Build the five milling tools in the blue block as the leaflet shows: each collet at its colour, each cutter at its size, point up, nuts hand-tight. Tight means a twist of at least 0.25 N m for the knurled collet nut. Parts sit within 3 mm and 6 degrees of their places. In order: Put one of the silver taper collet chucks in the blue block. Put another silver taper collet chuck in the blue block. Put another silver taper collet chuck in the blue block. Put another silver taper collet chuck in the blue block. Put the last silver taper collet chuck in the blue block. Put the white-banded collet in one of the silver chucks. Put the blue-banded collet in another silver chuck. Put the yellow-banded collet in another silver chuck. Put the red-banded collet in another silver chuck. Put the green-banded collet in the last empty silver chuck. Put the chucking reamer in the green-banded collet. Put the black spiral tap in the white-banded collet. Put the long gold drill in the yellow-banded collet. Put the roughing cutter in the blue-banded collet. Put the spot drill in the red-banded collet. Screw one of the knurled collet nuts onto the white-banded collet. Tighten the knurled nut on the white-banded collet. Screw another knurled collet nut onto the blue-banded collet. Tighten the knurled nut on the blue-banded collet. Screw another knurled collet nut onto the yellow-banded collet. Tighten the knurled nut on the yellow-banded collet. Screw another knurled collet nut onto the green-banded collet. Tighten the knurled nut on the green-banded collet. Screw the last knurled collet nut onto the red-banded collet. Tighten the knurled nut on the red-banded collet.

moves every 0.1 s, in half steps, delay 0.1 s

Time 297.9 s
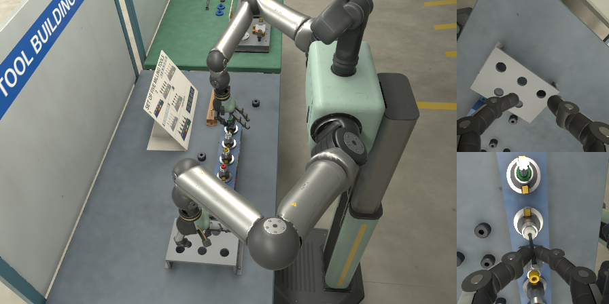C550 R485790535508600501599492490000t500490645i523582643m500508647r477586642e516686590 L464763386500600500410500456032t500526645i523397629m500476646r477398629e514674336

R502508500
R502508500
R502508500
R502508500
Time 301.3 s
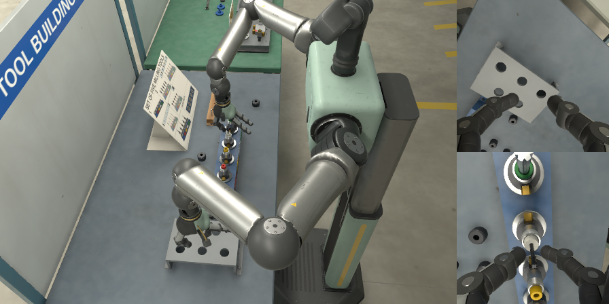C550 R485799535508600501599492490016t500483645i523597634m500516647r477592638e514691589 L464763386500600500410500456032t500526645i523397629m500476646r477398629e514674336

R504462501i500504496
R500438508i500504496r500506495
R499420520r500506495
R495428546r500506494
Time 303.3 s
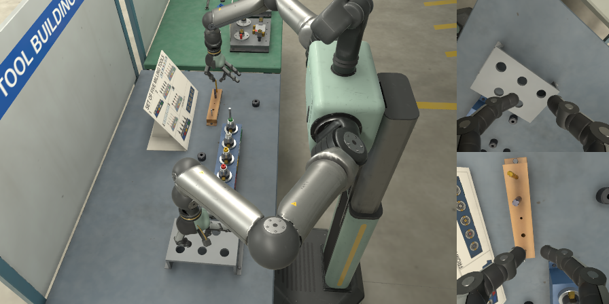C550 R472795617502600500600498490016t500483645i523603629m500516647r477600631e537691603 L464763386500600500410500456032t500526645i523397629m500476646r477398629e514674336

R489536590e441542471
R493542570
R496542542
R500530518
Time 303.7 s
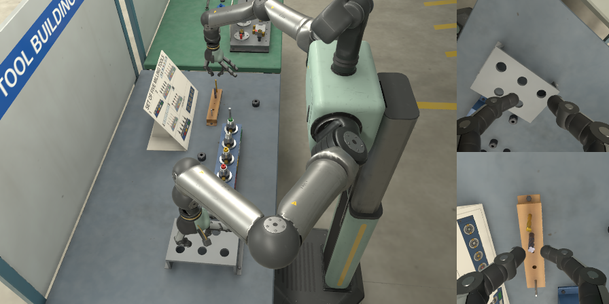C550 R469803635501600499600499491016t500483645i523603629m500516647r477600631e526699598 L464763386500600500410500456032t500526645i523397629m500476646r477398629e514674336

R501512504
hold
hold
hold
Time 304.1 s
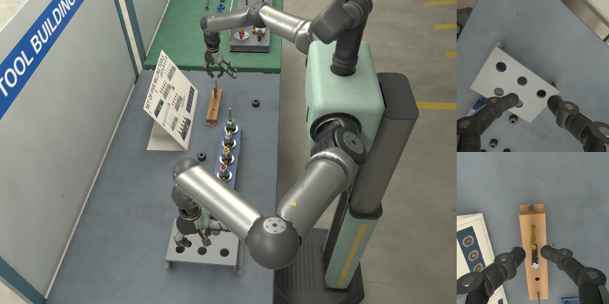C550 R468807638500600500600500490016t500483645i523603629m500516647r477600631e523703595 L464763386500600500410500456032t500526645i523397629m500476646r477398629e514674336

hold
hold
R501498494
hold
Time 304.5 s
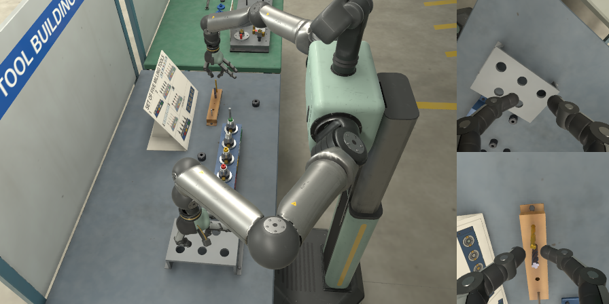C550 R468807638500600500600500490016t500483645i523603629m500516647r477600631e523703595 L464763386500600500410500456032t500526645i523397629m500476646r477398629e514674336

hold
hold
R503516497
R503538495
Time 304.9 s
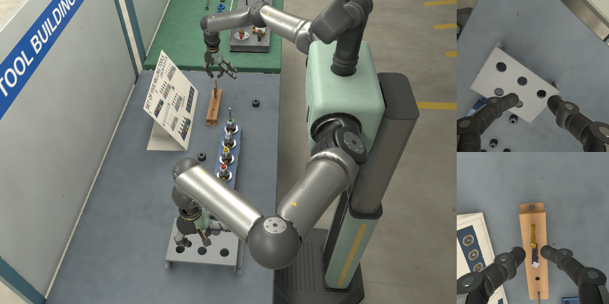C550 R468807638500600500600500490016t500483645i523603629m500516647r477600631e523703595 L464763386500600500410500456032t500526645i523397629m500476646r477398629e514674336

R504552493
R503554497
R502544499
R505530497
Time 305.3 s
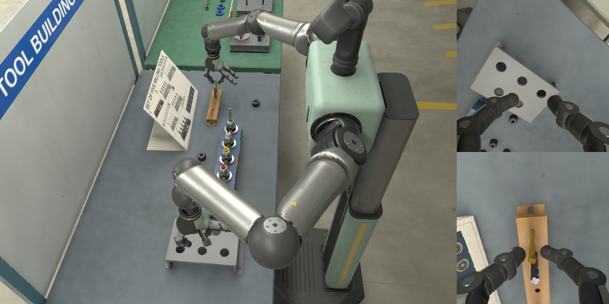C550 R468819637501600500600499490016t500483645i523603629m500516647r477600631e519713590 L464763386500600500410500456032t500526645i523397629m500476646r477398629e514674336

R505514497
hold
hold
hold
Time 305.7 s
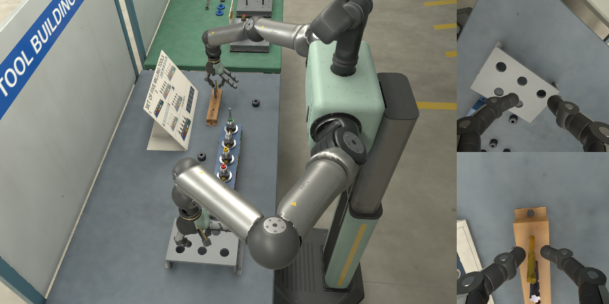C550 R468822637500600500600500490016t500483645i523603629m500516647r477600631e519715589 L464763386500600500410500456032t500526645i523397629m500476646r477398629e514674336

hold
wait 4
Rt500503500m500496500r500502498
R503496497t500505500m500494500
hold
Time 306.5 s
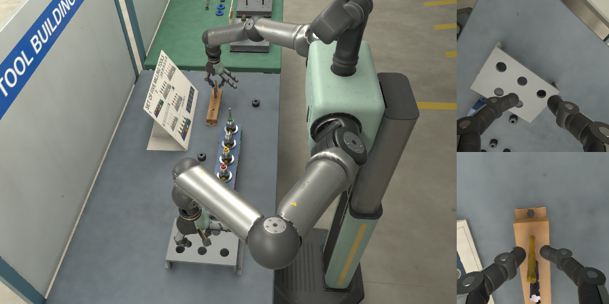C550 R468822637500600500600500490012t500484645i523603629m500514647r477600632e519714590 L464763386500600500410500456032t500526645i523397629m500476646r477398629e514674336

Rt500505500m500494500r500503497
Rt500505500m500494500
Rt500501500m500498499
Rt500503498i500498502m500493496r500502498
Rt500505497i500495504m500491495r500499501
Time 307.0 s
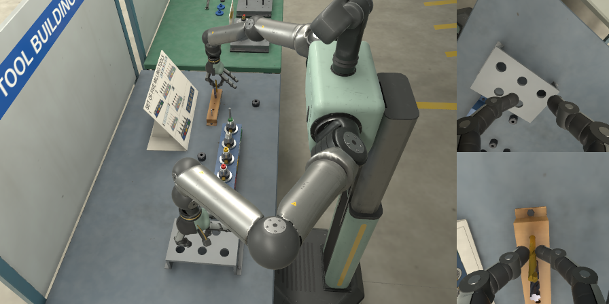C550 R468821637500600500600500490005t500488645i523603629m500510648r477599632e519714590 L464763386500600500410500456032t500526645i523397629m500476646r477398629e514674336

Ri500494505r500496503
Rt500506498i500494505r500496503
Ri500494505r500496503
Ri500493505r500495504
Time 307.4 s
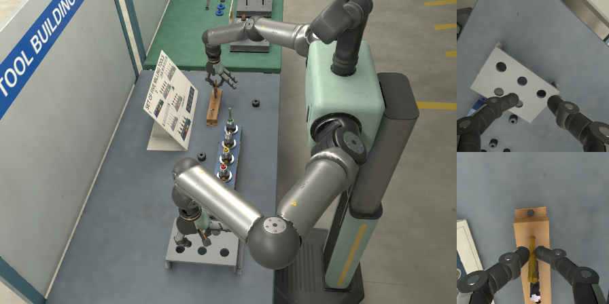C550 R468822637500600500600500490004t500488645i523597634m500509646r477595636e519714590 L464763386500600500410500456032t500526645i523397629m500476646r477398629e514674336

Ri500493505r500495504
R503490497i500493504m500491497r500497502
R503478497i500493504r500499500
R503460497
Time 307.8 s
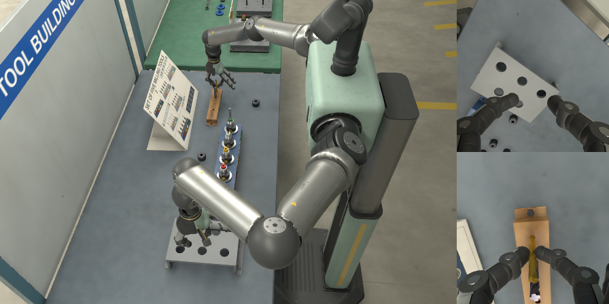C550 R468821637500600500600500490004t500488645i523590639m500509646r477590639e519714590 L464763386500600500410500456032t500526645i523397629m500476646r477398629e514674336

R504442499i500495503r500499501
R503422495r500495503
R505404489
R506398475r500499500
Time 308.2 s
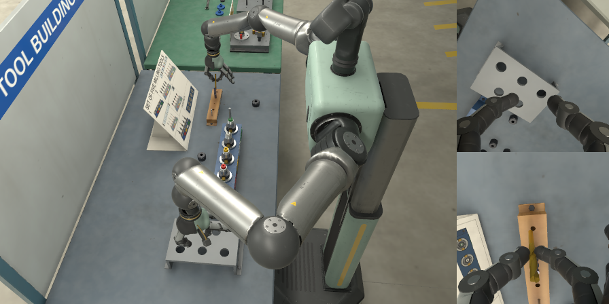C550 R468810637500600500600500490004t500488645i523583642m500509647r477589640e523704595 L464763386500600500410500456032t500526645i523397629m500476646r477398629e514674336

R507404454r500499500
R510418432r500498501
R510436416
R513452404r500497502
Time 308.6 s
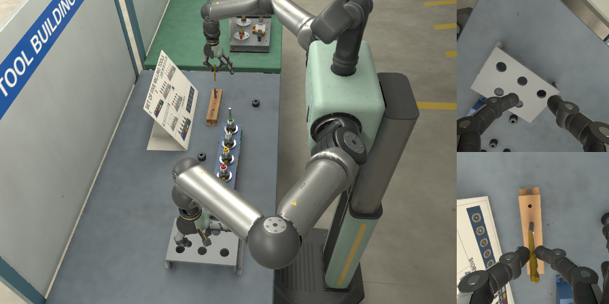C550 R469790628500600501600500490004t500488645i523582643m500509647r477585641e535692602 L464763386500600500410500456032t500526645i523397629m500476646r477398629e514674336

R512466398
R513478396498500500500e517490506
R514484392e508488502
R513486394
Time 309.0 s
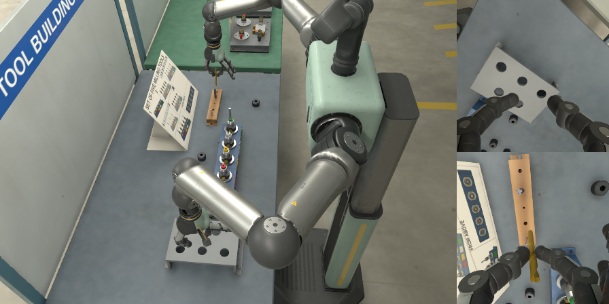C550 R472782607500600501600500490004t500488645i523582643m500509647r477583643e543688606 L464763386500600500410500456032t500526645i523397629m500476646r477398629e514673336

R514486392
R514486392
R513488394
R514488392e466478486
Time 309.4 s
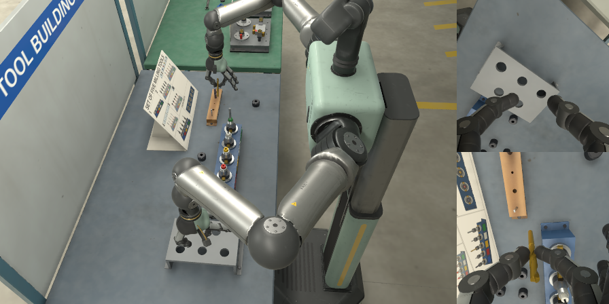C550 R475780584500600501600500490004t500488645i523582643m500509647r477583643e542687605 L464763386500600500410500456032t500526645i523397629m500476646r477398629e514674336

R514488392e458470479
R513486394
R513488394
R514488392e444472468
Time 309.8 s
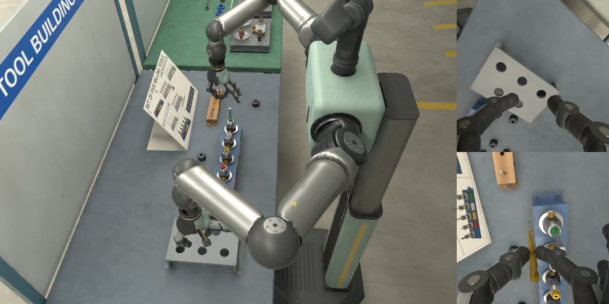C550 R478778562500600501600500490004t500488645i523582643m500509647r477583643e535683602 L464763386500600500410500456032t500526645i523397629m500476646r477398629e514674336

R515488395e438466458
R513486396498500500500e439476456
R516486393e436482450
R515488395
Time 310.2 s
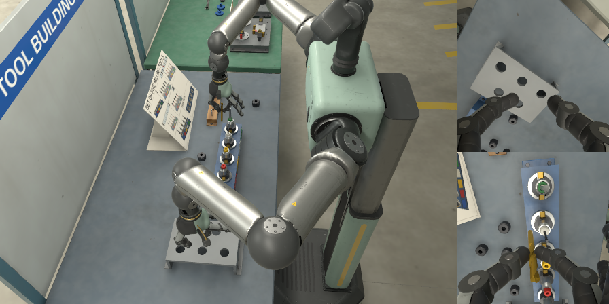C550 R481775536500600501599500490004t500488645i523582643m500509647r477583643e519677590 L464763386500600500410500456032t500526645i523397629m500476646r477398629e514674336

R515492397
R513500413
R509512438
R508516469498500500500
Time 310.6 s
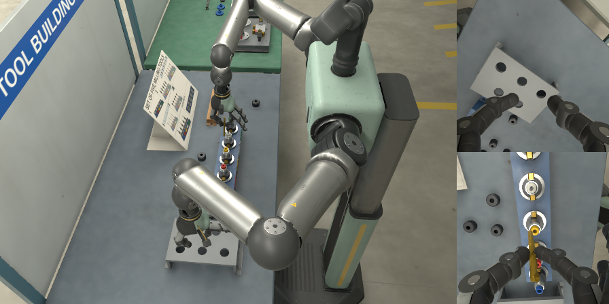C550 R484774516500600501600500490004t500488645i523582643m500509647r477583643e506676578 L464763386500600500410500456032t500526645i523397629m500476646r477398629e514674336

R505508489
hold
hold
hold
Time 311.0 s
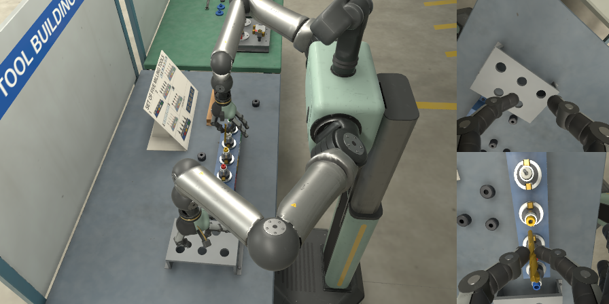C550 R484776513500600500600500490004t500488645i523582643m500509647r477583643e505677577 L464763386500600500410500456032t500526645i523397629m500476646r477398629e514674336

hold
hold
R501500504
hold
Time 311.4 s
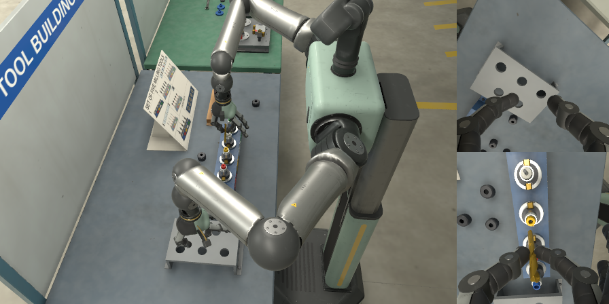C550 R484776513500600500600500490004t500488645i523582643m500509647r477583643e505677578 L464763386500600500410500456032t500526645i523397629m500476646r477398629e514674336

hold
hold
hold
R500514502499500496500
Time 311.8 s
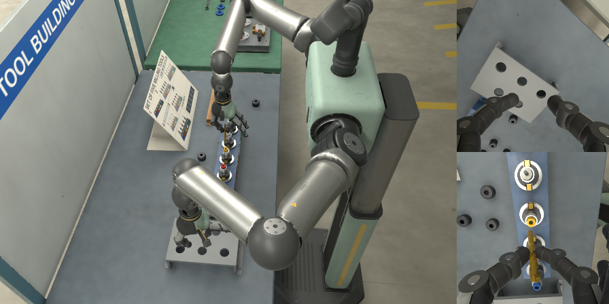C550 R484776513500600500600500490004t500488645i523582643m500509647r477583643e505677578 L464763386500600500410500456032t500526645i523397629m500476646r477398629e514674336

R499530504500500492500
R499536506500500490500
R499532504
R501526502501500496500
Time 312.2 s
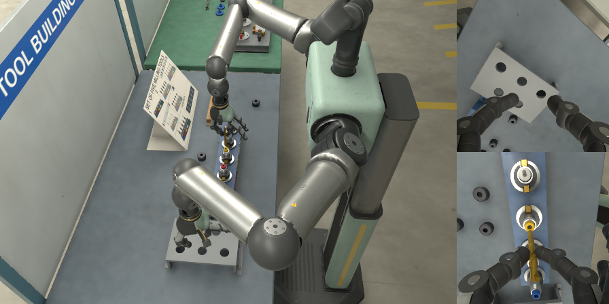C550 R483782514506600500599494490004t500488645i523582643m500509647r477583643e504680577 L464763386500600500410500456032t500526645i523397629m500476646r477398629e514674336

R504520501
hold
R502502500500500502500
hold
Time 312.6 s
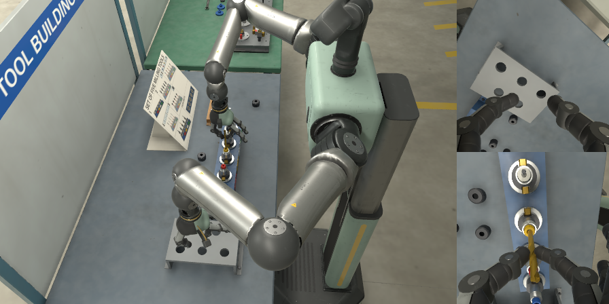C550 R483786514507600501599493490004t500488645i523582643m500509647r477583643e502683575 L464763386500600500410500456032t500526645i523397629m500476646r477398629e514674336

hold
hold
R504500501e497494495
R504502501
R502502500
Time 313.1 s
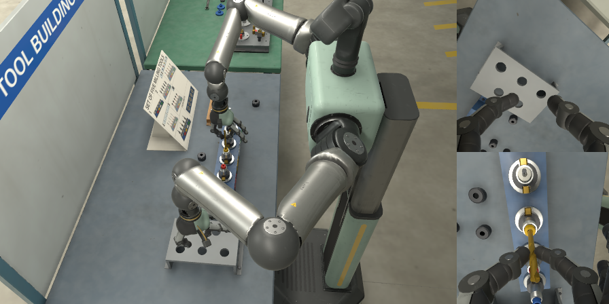C550 R483787514506600500599494490004t500488645i523582643m500509647r477583643e502682575 L464763386500600500410500456032t500526645i523397629m500476646r477398629e514673336

R502504500
R502504500
R504504501
R504504501
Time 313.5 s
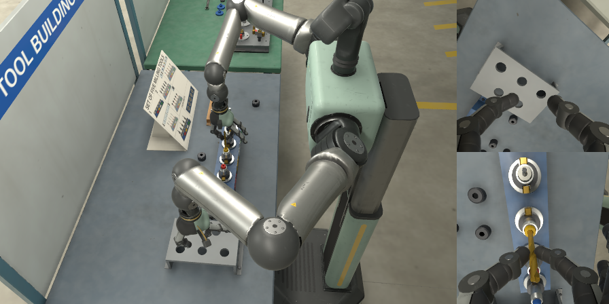C550 R483788514507600500599494490004t500488645i523582643m500509647r477583643e502683575 L464763386500600500410500456032t500526645i523397629m500476646r477398629e514673336

R501504502
R501506502
R502508500
R502508500
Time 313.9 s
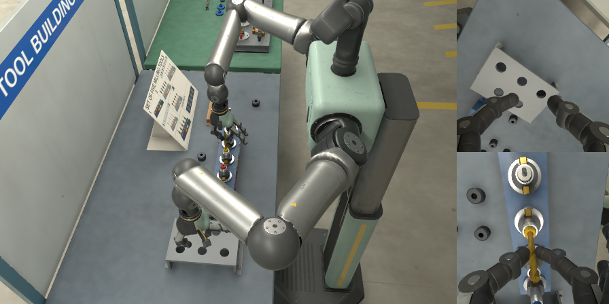C550 R483789514507600500599493490004t500488645i523582643m500509647r477583643e502684575 L464763386500600500410500456032t500526645i523397629m500476646r477398629e514673336

R502508500
R502508500
R503510503
R503510503
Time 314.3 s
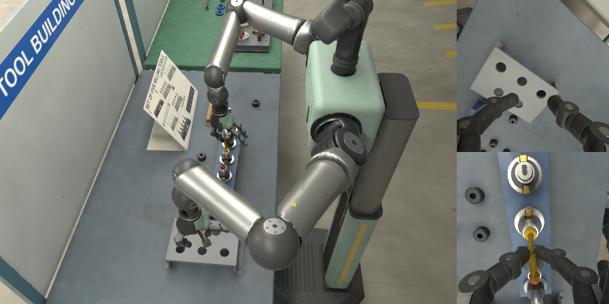C550 R483791514506600500599494490004t500488645i523582643m500509647r477583643e501685575 L464763386500600500410500456032t500526645i523397629m500476646r477398629e514673336

R504508501
R502508500
R501510502
R501510502
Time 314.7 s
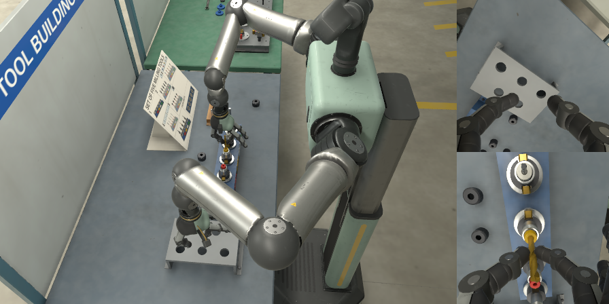C550 R483793514507600500599494490004t500488645i523582643m500509647r477583643e501687574 L464763386500600500410500456032t500526645i523397629m500476646r477398629e514673336

R502508500
R504508501
R504508501
R502504500
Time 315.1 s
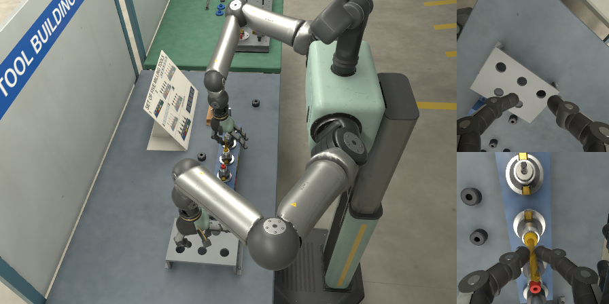C550 R483796514507600500599493490004t500488645i523582643m500509647r477583643e501688574 L464763386500600500410500456032t500526645i523397629m500476646r477398629e514673336

hold
hold
hold
Rt500503499m500496498
Rt500499500m500499500
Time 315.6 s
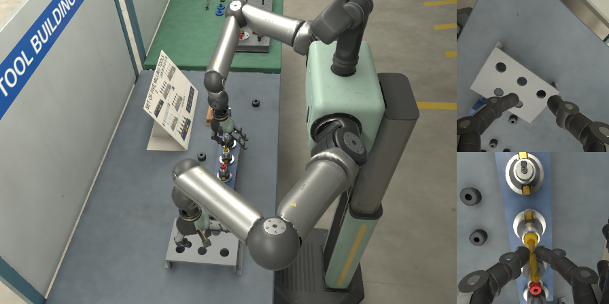C550 R483796514507600500599494490004t500488645i523582643m500510647r477583643e501689574 L464763386500600500410500456032t500526645i523397629m500476646r477398629e514673336

Rm500501500
Rt500499500
Rt500499500m500501500
Rt500499500m500501500
Rt500495500i500501499m500505500r500501499
Rt500493500i500510494m500507500r500510494
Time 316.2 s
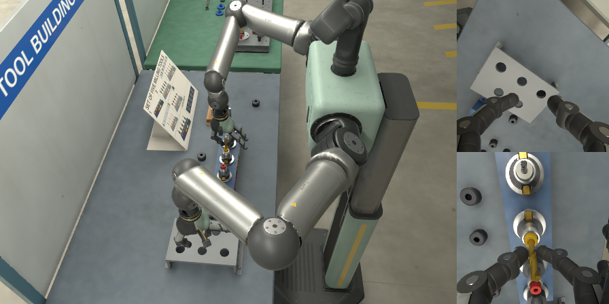C550 R483796514507600500599494490008t500486645i523582643m500512647r477583643e501689574 L464763386500600500410500456032t500526645i523397629m500476646r477398629e514673336

Rt500495500i500513492m500506499r500513492
Ri500516490r500513491
Ri500511492r500510492
Ri500508494r500508493
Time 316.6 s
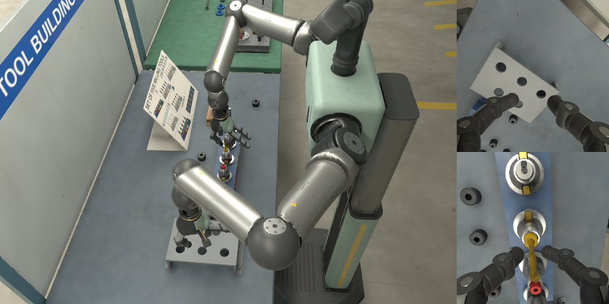C550 R483796514507600500599494490019t500481645i523596634m500518647r477595636e501689574 L464763386500600500410500456032t500526645i523397629m500476646r477398629e514673336

R502486500r500506495
R502462500
R503432505i500501499
R503410511
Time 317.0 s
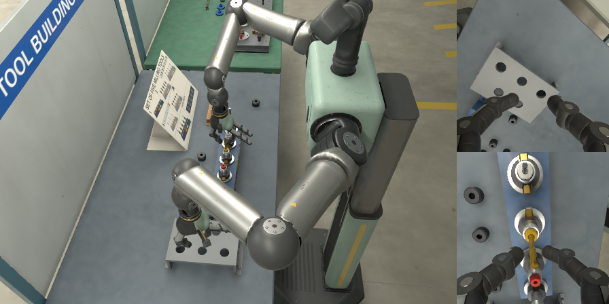C550 R483791514506600500599494490020t500481645i523602630m500518646r477602630e501687574 L464763386500600500410500456032t500526645i523397629m500476646r477398629e514673336

R498416533e532448528
R494444568e547464544
R489476596500500500500e558486557
R486502608500500502500
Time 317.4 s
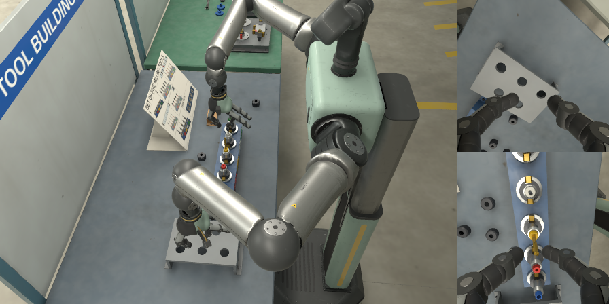C550 R481776526506600500599494490020t500481645i523602630m500518646r477602629e512677585 L464763386500600500410500456032t500526645i523397629m500476646r477398629e514674336

R488520608
R489528606501500502500
R489530606
R491530605501500502500e540516528
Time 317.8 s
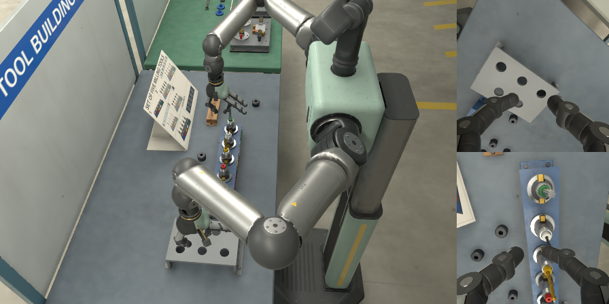C550 R478780546505600500599495490020t500481645i523602630m500518646r477602629e522680593 L464763386500600500410500456032t500526645i523397629m500476646r477398629e514674336

R490530602e537514525
R487530604501500504500e532516520
R489530606e529516517
R489528604e523514514
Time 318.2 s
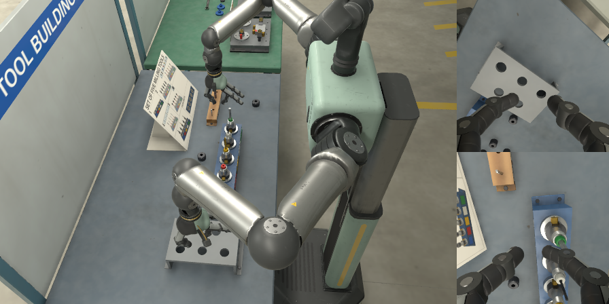C550 R475787569504600500599496490020t500481645i523602629m500518646r477602629e531683600 L464763386500600500410500456032t500526645i523397629m500476646r477398629e514673336

R490528602501500502500
R490530600e512526509
R490530600501500502500
R492528603501500504500
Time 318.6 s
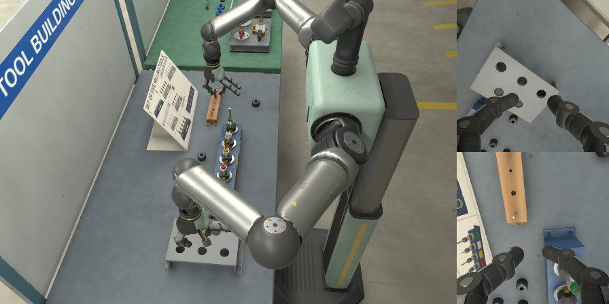C550 R472794591503600499600497491020t500481645i523602629m500518646r477602629e535688603 L464763386500600500410500456032t500526645i523397629m500476646r477398629e514673336

R490528602e492524498
R490530602e478528490
R489536596501500502500
R491544590
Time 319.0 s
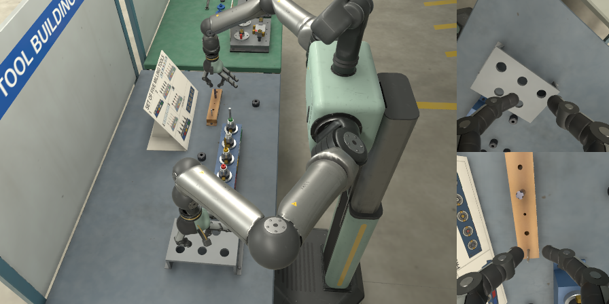C550 R469802616501600499600499491020t500481645i523602629m500518646r477602629e532694601 L464763386500600500410500456032t500526645i523397629m500476646r477398629e514674336

R493548570
R497546545
R500532518
R501514504
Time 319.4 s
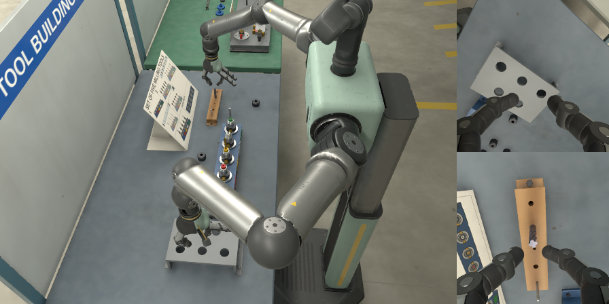C550 R467811627501600499600499491020t500481645i523602629m500518646r477602629e526700597 L464763386500600500410500456032t500526645i523397629m500476646r477398629e514674336

hold
hold
hold
R502498499
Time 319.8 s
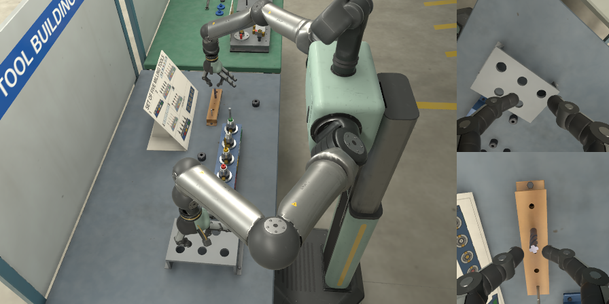C550 R467812627500600500600499491020t500481645i523602629m500518646r477602629e525702597 L464763386500600500410500456032t500526645i523397629m500476646r477398629e514674336

hold
R503498497
hold
hold
hold
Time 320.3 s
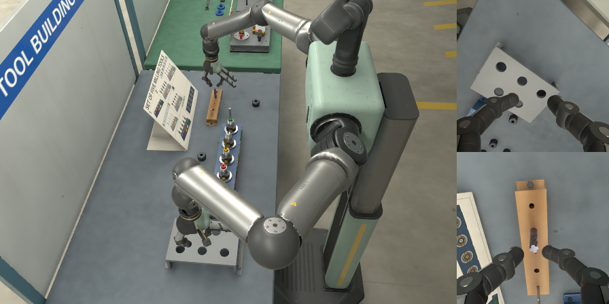C550 R467812627500600500600500491020t500481645i523602629m500518646r477602629e525702597 L464763386500600500410500456032t500526645i523397629m500476646r477398629e514674336

R504510493
R505526489
R502538490
R503544495
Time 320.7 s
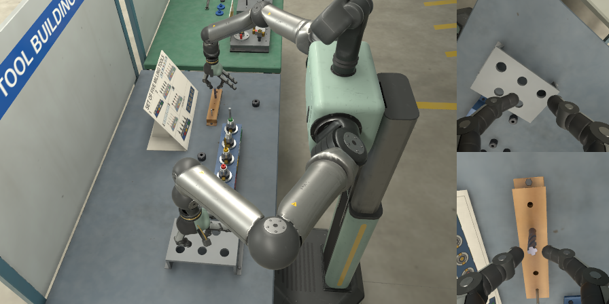C550 R467816626501600500600499491020t500481645i523602629m500518646r477602629e525703597 L464763386500600500410500456032t500526645i523397629m500476646r477398629e514674336

R503538497
R502528499
R500512498501500502500
hold
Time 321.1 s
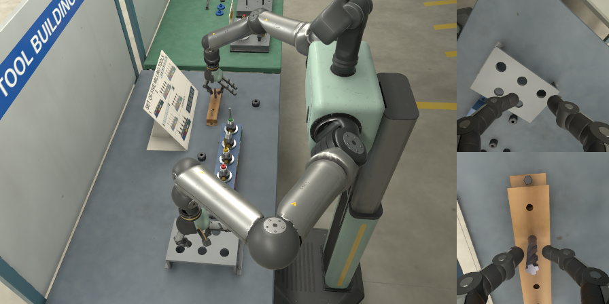C550 R467824625500600500600499491020t500481645i523602629m500518646r477602629e522709594 L464763386500600500410500456032t500526645i523397629m500476646r477398629e514674336

hold
hold
Rt500502500m500499500
R502498500t500506500m500495500
hold
